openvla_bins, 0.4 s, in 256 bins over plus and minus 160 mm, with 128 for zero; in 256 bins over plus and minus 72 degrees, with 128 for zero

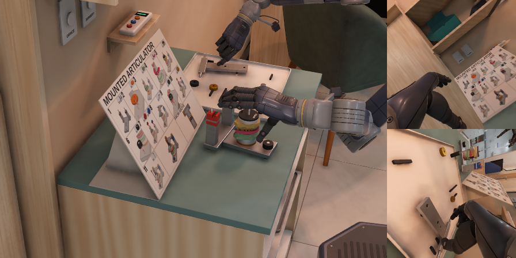R 93 -239 2153, -60 56 57, -15 62 -77, 32, tips 15 14 124, 15 79 125, 6 43 74, -10 40 66, -21 39 59. L 112 -24 1432, -64 45 62, 66 74 15, 96, tips 15 12 123, 21 -106 124, 4 -106 125, -13 -107 122, -28 -104 102. Base. Camera 1054, 3 -83 -56

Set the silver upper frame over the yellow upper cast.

128 132 133 128 127 128 83 128 128 128 128 128 128 128 128 128 128 128 128 128 128 128 128 128 128 128 128 128 255 128 128 128 128 128 128 128 128 128 128 128 128 128 128 128 128 128 128
